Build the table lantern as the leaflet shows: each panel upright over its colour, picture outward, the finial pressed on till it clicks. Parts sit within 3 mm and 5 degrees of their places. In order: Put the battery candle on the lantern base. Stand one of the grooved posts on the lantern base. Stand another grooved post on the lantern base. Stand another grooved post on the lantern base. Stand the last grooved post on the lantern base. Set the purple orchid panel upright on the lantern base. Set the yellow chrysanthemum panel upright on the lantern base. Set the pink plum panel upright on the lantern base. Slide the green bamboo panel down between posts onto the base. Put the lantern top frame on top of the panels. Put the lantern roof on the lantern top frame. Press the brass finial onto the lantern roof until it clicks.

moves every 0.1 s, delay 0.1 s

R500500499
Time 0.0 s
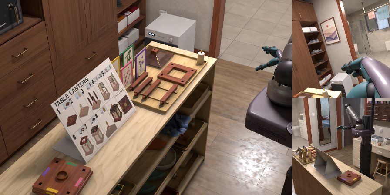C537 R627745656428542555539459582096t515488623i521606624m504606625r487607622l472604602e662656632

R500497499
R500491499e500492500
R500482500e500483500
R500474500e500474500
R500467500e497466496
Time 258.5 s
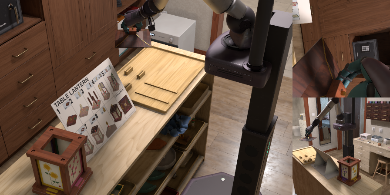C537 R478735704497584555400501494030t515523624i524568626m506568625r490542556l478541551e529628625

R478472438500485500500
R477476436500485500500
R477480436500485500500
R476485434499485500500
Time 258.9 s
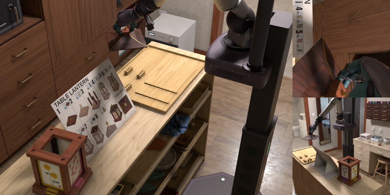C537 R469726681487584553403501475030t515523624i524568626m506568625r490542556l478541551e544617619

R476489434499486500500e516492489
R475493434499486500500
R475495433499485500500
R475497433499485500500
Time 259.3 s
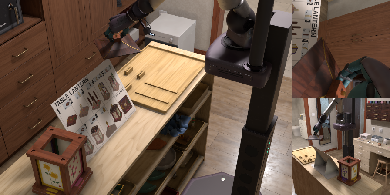C537 R460723659479584550409501460030t515523624i524568626m506568625r490542556l478541551e548614615

R476497433500485501500
R476498433500485501500
R476498433500485500500
R475498433499485500500e493505500
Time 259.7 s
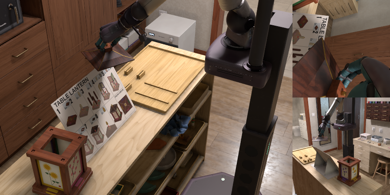C537 R452723636471584545417501445030t515523624i524568626m506568625r490542556l478541551e548615613

R475498435499485500500t503536486m499484494r500501500e490506504
R476498434499485500500e487507510
R477499435500485500500e481506526
R478498441500487501500e476508542
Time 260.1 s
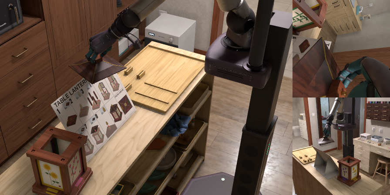C537 R443724614465585540427502431030t515523624i524568626m506568625r490543556l478541551e544617616

R480497448499488501500
R481497453499489501500
R481497448499488501500
R479500441499487501500
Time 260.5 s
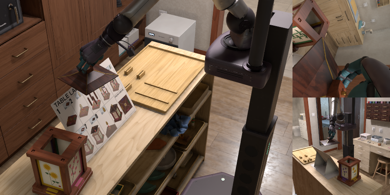C537 R436724598459584535437501423030t515523624i524568626m506568625r490543556l478541551e535621631

R478504435499486500500
R476507435499486500500
R476510436499486500500
R476513437499486501500
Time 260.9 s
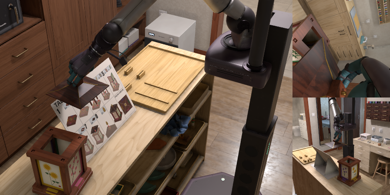C537 R429726579455585529448501415030t515523624i524568626m506568625r490543556l478541551e526630634

R477518436499488501500
R477523437499489501500
R478528439499491500500
R479531441499493500500
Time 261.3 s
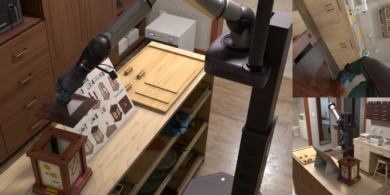C537 R421732558451585522460500409030t515523624i524568626m506568625r490543556l478541551e515647630

R481532447
R485532455
R491530469500499501500
R496527482
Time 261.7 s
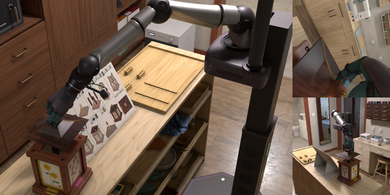C537 R413744540451585519464500407030t515523624i524568626m506568625r490543556l478541551e509672614

R499518492
hold
hold
hold
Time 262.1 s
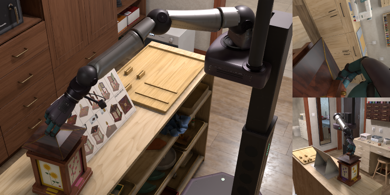C537 R413749538451585519464500407030t515523624i524568626m506568625r490543556l478541551e509677612

R503498500
hold
R503499501
R503501501
R503504501500500501500
R504505500e499509502
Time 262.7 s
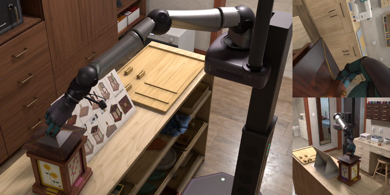C537 R413749538451585519464500407030t515523624i524568626m506568625r490543556l478541551e509677611

R504506500499500501500e499508502
R504506500e499507499
R503505501e500506499
R503505500e501506497
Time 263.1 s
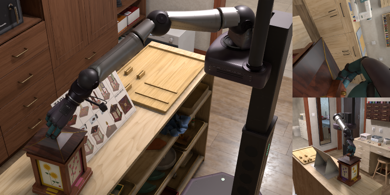C537 R413752538450585518464499407030t515523624i524568626m506568625r490543556l478541551e509679612

R503505501
R502505501
R503505501
R503505500
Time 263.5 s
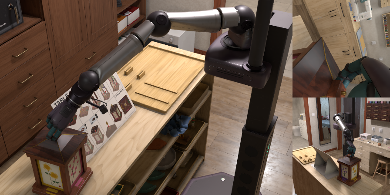C537 R413754538450585518464499407030t515523624i524568626m506568625r490543556l478541551e509680612

R503505500
R503504500
hold
hold
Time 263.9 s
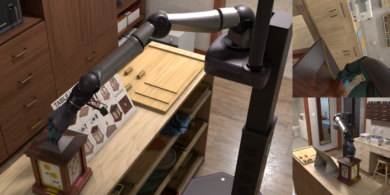C537 R413756537450585518464499407030t514523624i524568626m506568625r490543556l478541551e509681611

R502500500t503527491i498485495m500488495
R502499500t501510498i500495499m500496499
Rt500499500i500501500m500501500
Rt500497500i500503500m500503500
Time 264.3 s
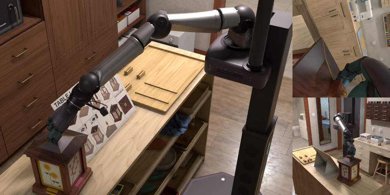C537 R413756537450585518464499407032t514522624i524569626m506569625r490543556l478541551e509681611

Rt500496500i500505500m500505500
Rt501491500i500512500m500512500r500498503l500500503
Ri500509500m500508500r500497504l500499503
Rt501496500r500498506l501498506
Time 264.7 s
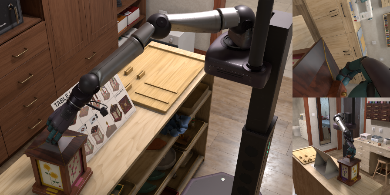C537 R413757537450585518464499407051t515514624i524579626m506579625r490541559l478541553e509681611

Rt500501500l500499503
Rl500500503
R502498500t500501500i500499500r500500502l500500502
Rr500500502
Rr500500502l500500502
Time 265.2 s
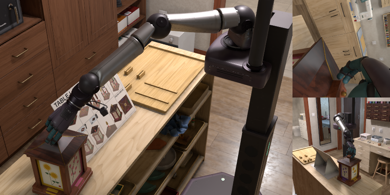C537 R413756537450585518464499407050t515514624i524580626m506579625r490540564l478540558e509681611

R504492500r500500502
R508481498l501500501
R513466501
R520456508
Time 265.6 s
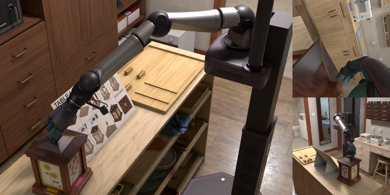C537 R415752537450585518464499407050t515514624i524579626m506579625r490540566l479540559e509677612

R523453524500501500500l500499500
R524458542499503500500
R523467558497506500500e515437538
R522476567496509499500e521439532
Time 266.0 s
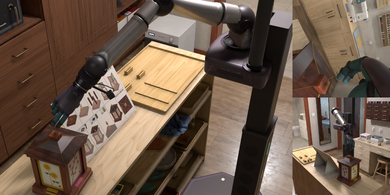C537 R420739545449584518463498407050t515514624i524579626m506579625r490540566l479539559e511661618

R520483568494512499500e526443519
R518487564494513499500
R517490561493514499500
R517491562492515498500e538460465
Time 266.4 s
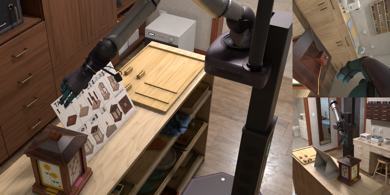C537 R426734568453586519450491414050t515514624i524579626m506579625r490540566l479539559e522637623

R517490567491516499500e536467467
R517489573490517499500e528474483
R517489577490518499500e520478500
R517491577489517499500e514482513
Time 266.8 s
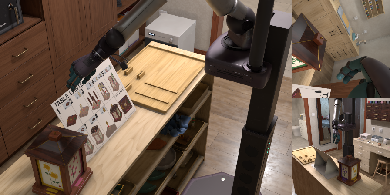C537 R431731590457589517435484426050t515514624i524579626m506579625r490540566l479539559e532627616

R517493576489516498500e510485523
R518495574489515498500
R518496574489515497500
R518497574488514496500
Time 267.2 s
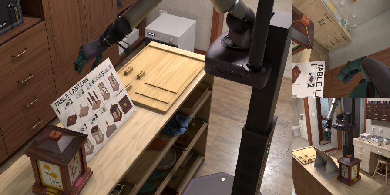C537 R436729614462592513423477441050t515514624i524579626m506579625r490540566l479539559e536622624

R518498575488514496500
R518499575487514496500
R518500574487514495500e503497541
R518503574487513495500e502501539
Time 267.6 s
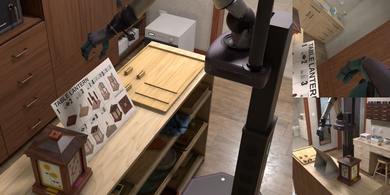C537 R441729635467594507415474455050t515514624i524579626m506579625r490540566l479539559e537620635

R517506574487513494500e499504538
R517513573486513494500
R517519572485514493500
R516529569485514493500
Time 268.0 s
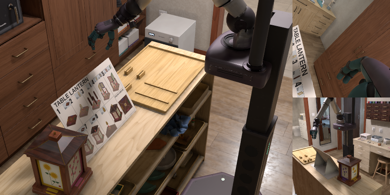C537 R446732661475597495407474475050t515514624i524579626m506579625r490540566l479539559e536622651

R515536565485514493500
R514544559485514492500
R513551553484514492500
R511558546484514491500
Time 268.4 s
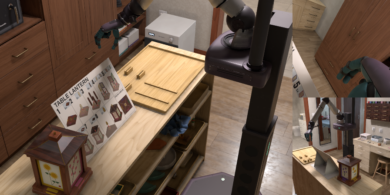C537 R450746681482597481402480494050t515514624i524579626m506579625r490540566l479539559e530632663

R510563540483515491500
R509566535484515491500
R508568532485514491500
R507569529487512492500
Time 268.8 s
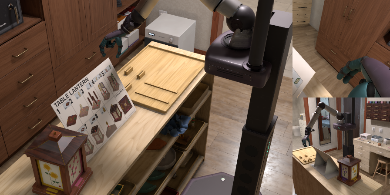C537 R453764691487594468401490510050t515514624i524579626m506579625r490540566l479539559e525645672

R507569527489510494500
R507566523493507496500
R506560517496504498500
R504549509
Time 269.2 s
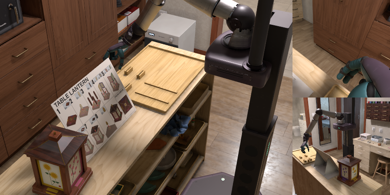C537 R455786700490590458402499521050t515514624i524579626m506579625r490540566l479539559e521666681

R502539502
R500524498
hold
hold
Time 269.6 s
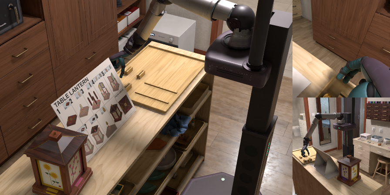C537 R455799701490590457402500522050t515514624i524579626m506579625r490540566l479539559e520679684

hold
hold
R500508498t500505500i500495500m500495500
R499517495
R499524493t500505500i500495500m500495500
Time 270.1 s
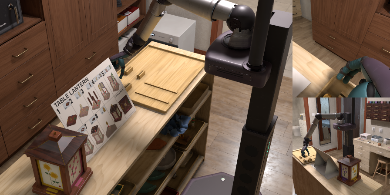C537 R455800701490590457403500522045t515516624i524577626m506577625r490540566l479539559e520682684

R498526492t500502500m500499500
R499527492t501510499i500494499m500495499r500500498l500501499
R499527492t500503500i500497500m500498500r499500500l501500500
R499524493t500499500i500501500m500499500r500500501
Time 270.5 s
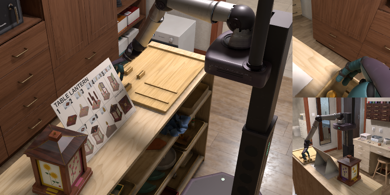C537 R454809698490590457402500522033t516524624i524571625m506572625r490540565l479539559e519690683

R500521493m500502500l500500501
R500514495m500501500
hold
hold
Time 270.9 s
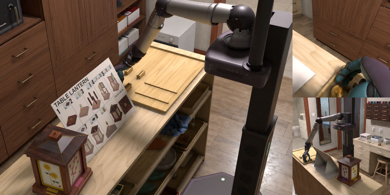C537 R454815696490590457402500522037t515521624i524573626m506573625r490540566l479539560e519695683

hold
hold
Rt500505500i500494500m500495500
hold
Rt500505500i500494500m500495500
